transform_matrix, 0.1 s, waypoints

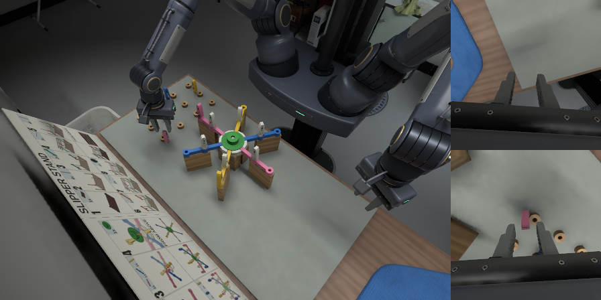R 559 -242 95, 0 0 -100, 66 -75 0, 32. L 395 378 210, 0 0 -100, -40 -92 0, 32. Base. Camera 814 332 817, -39 -41 -83, -70 71 -2
right matrix: 0.750 0.662 -0.002 0.559 0.662 -0.750 0.001 -0.242 -0.001 -0.002 -1.000 0.095; gripper: 0.032
left matrix: 0.915 -0.402 0.001 0.395 -0.402 -0.915 -0.002 0.378 0.002 0.001 -1.000 0.210; gripper: 0.032
base: 0.000 0.000 0.000

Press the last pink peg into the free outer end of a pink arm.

right matrix: 0.752 0.659 0.001 0.560 0.659 -0.752 -0.005 -0.240 -0.003 0.004 -1.000 0.066
left matrix: 0.914 -0.407 0.001 0.395 -0.407 -0.914 -0.003 0.379 0.002 0.002 -1.000 0.209
